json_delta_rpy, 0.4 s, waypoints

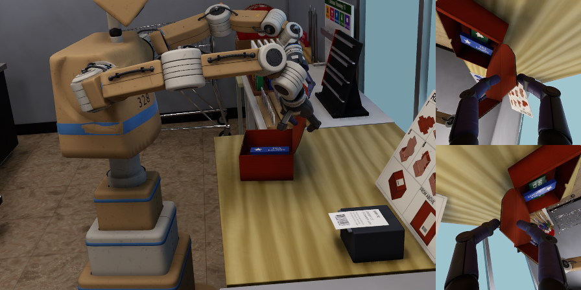R 565 -164 185, 15 68 -72, -84 47 27, 29, tips 0 -23 146, 0 23 147. L 576 158 185, 11 -69 -72, 87 42 -27, 30, tips 0 23 146, 0 -23 147. Base. Camera 510 -1633 669, -11 93 -34, 99 10 -7

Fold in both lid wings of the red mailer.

{"right": {"position": {"x": 0.0, "y": -0.3, "z": 0.1}, "grip": 0.14, "thumb": {"thumb_x": 0.0, "thumb_y": 7.2, "thumb_z": 0.0}, "index": {"index_x": 0.0, "index_y": -6.8, "index_z": 0.1}}, "left": {"position": {"x": -0.1, "y": 0.2, "z": 0.2}, "grip": 0.13, "thumb": {"thumb_x": 0.0, "thumb_y": -7.8, "thumb_z": 0.0}, "index": {"index_x": 0.0, "index_y": 6.8, "index_z": 0.1}}}
